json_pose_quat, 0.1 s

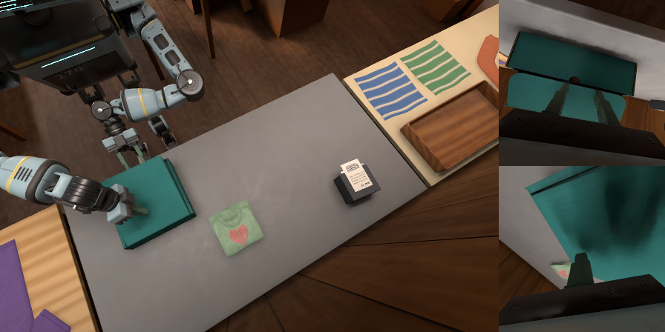R 694 -27 130, 30 31 -90, -95 10 -28, 0. L 504 6 97, 85 -2 -52, 1 100 -2, 49. Base. Camera 971 198 956, -28 19 -94, 49 87 2
{"right": {"position": [0.694, -0.027, 0.130], "rotation": [0.223, -0.672, 0.706, 0.011], "gripper": 0.000}, "left": {"position": [0.504, 0.006, 0.097], "rotation": [0.489, -0.001, 0.872, -0.010], "gripper": 0.049}, "base": [0.000, 0.000, 0.000]}

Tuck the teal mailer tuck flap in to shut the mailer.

{"right": {"position": [0.712, -0.025, 0.120], "rotation": [0.237, -0.670, 0.703, -0.011], "gripper": 0.002}, "left": {"position": [0.505, 0.006, 0.097]}}
